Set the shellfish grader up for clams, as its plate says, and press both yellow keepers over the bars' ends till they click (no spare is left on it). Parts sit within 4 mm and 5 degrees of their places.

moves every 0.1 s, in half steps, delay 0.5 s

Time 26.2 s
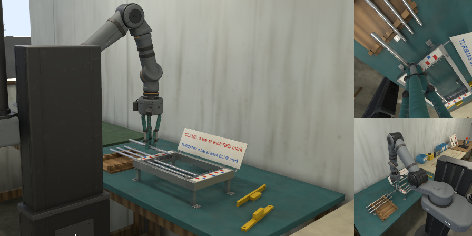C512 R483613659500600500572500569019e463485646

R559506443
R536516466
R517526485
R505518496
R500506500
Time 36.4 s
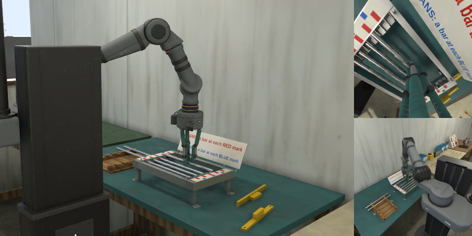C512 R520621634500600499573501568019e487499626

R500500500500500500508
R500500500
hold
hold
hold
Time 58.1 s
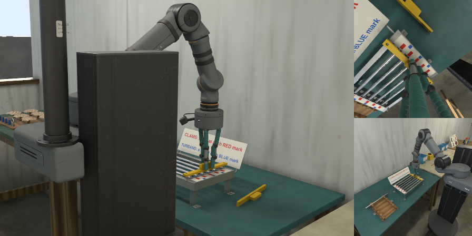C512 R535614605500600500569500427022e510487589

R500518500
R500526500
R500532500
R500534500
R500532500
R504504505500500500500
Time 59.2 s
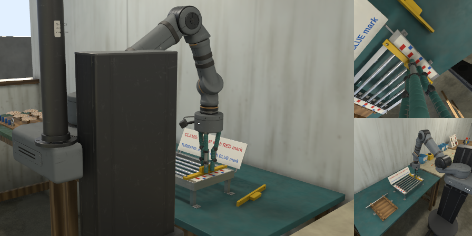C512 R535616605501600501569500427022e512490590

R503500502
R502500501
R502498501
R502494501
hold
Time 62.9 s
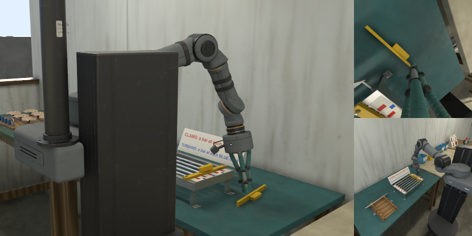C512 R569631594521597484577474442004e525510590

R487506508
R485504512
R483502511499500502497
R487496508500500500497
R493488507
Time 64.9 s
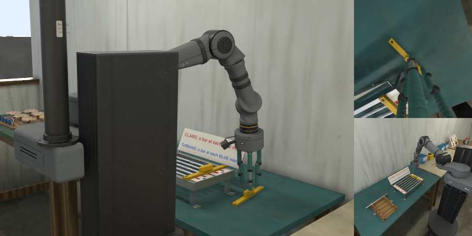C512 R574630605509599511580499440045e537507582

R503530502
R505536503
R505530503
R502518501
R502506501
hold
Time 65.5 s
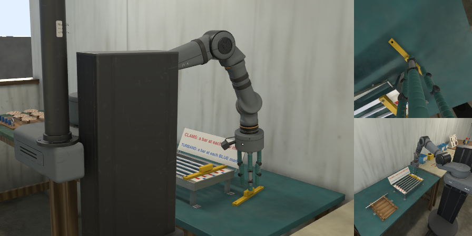C512 R574631605509599512580500440044e538508582

R500500500500500500468
hold
hold
hold
hold
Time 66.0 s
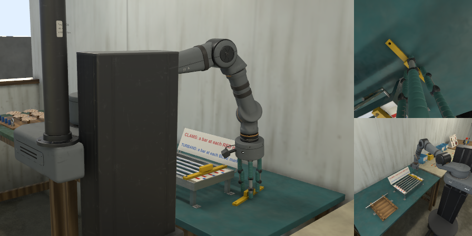C512 R575637606509599512581499441045e539514583

hold
hold
hold
hold
hold
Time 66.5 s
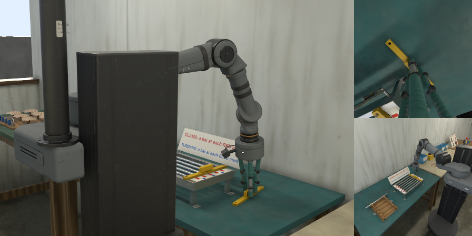C512 R575637606509599512581499441024e539514583

R497478498
R496454495
R494426491
R490404489
R489392488
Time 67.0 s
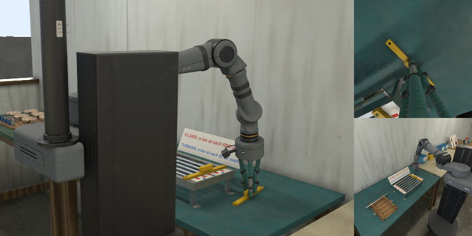C512 R575637606509599512581499441022e539514583

R488390485
R490390486
R489392488
R478396493
R465406503
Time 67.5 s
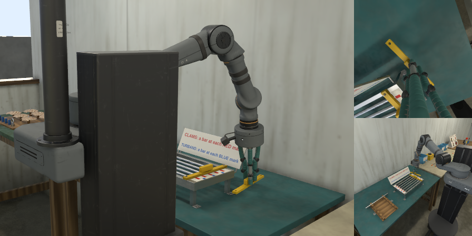C512 R574623604510599512580499441022e535501580

R445434522500502500500
R428464537499504502500
R415496550499506502500e446480527
R411518556499506502500
R411528556500506500500
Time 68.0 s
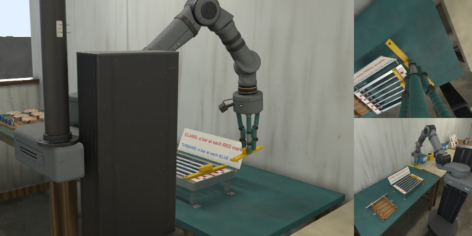C512 R570593601510599512580499441022e522481574

R411530556502506501500
R411530556502506501500
R411530556499506502500
R412530557499506502500
R411532559500506500500
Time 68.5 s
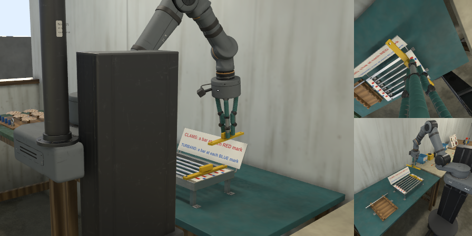C512 R551586611510599511578499437022e507473578

R410532558502506501500
R411530556502506501500
R412530557502506501500
R414530558500506500500
R420528553500504500500
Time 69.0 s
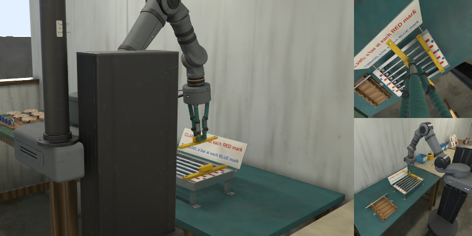C512 R527594627510599511574500433022e493475592

R430526545503504499500
R457528529
R483528515
R497520505
hold
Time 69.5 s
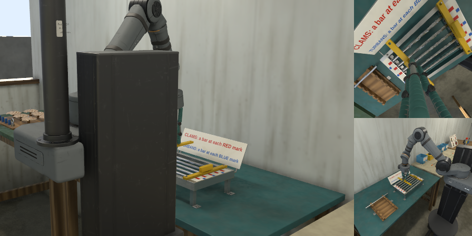C512 R501604644511599510570499429022e475483607

hold
hold
hold
R501502503497502501500
R501506503
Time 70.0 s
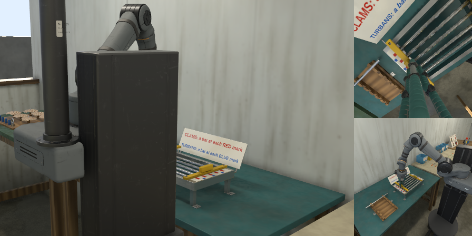C512 R493610650511599511569500428022e471487612

R501512503
R500514500
R500516500
R500516500
hold
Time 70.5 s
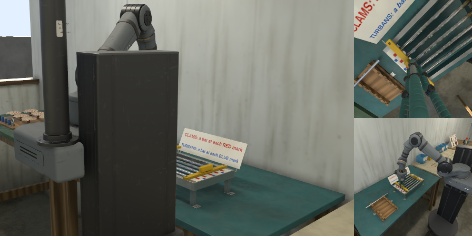C512 R492610650511599510569500427022e471488612

hold
hold
R500510500
R500518500
R500522500
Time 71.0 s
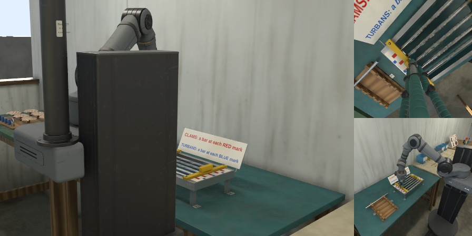C512 R493614650511599510568500427022e472491614

R500528500
R500530500
R500528500
R501504506500500500500
hold
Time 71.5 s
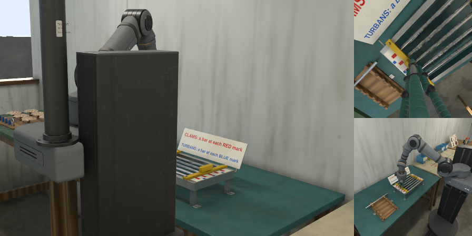C512 R492615650511599510568500427022e472492614

hold
R501504506500500500500
hold
hold
hold
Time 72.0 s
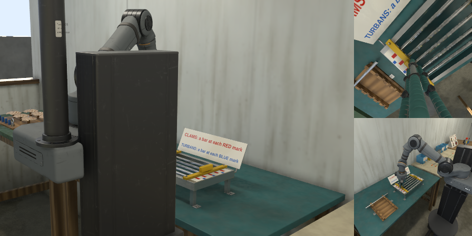C512 R492615650511599511568500427022e472491614

R501502503
R499500502
R500498500
R500496500
R500492500
hold
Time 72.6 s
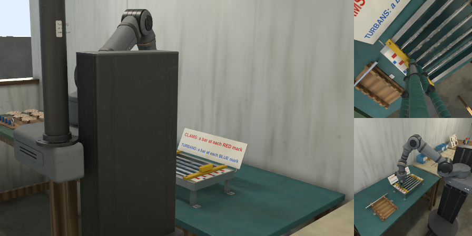C512 R492615650511599511568500427022e472491614

hold
R499492502500500500511
hold
hold
R498498499
hold
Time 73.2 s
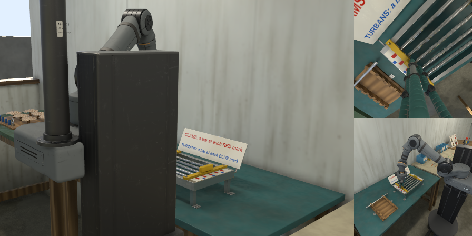C512 R492615650511599511568500427022e471491614

hold
hold
hold
hold
R497480498
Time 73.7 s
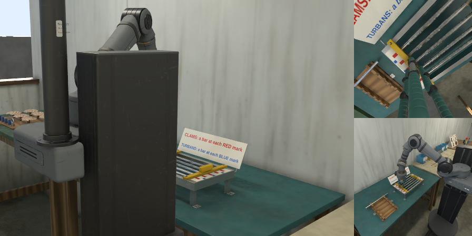C512 R492614651511599511568500427033e471490614

R495454497
R495426497
R496408495500500500537
R498400496
R501402498
R502424501
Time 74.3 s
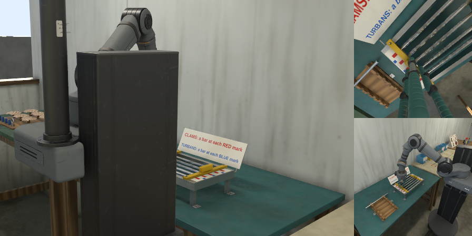C512 R492613650511599511568500427033e471489613

R500448500
R499474502
R500492500
hold
hold
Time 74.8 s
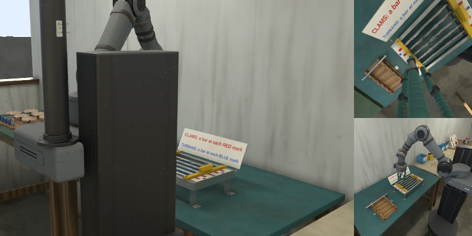C512 R491589650511599511568501427048e466475601

hold
hold
hold
hold
hold
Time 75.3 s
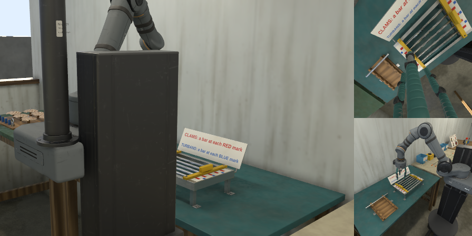C512 R491581650511599511568500427070e465472598

hold
hold
hold
hold
hold
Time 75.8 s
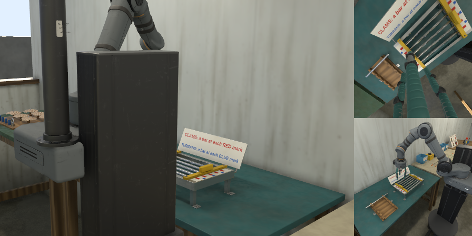C512 R491581650511599511568500427070e465472598

done
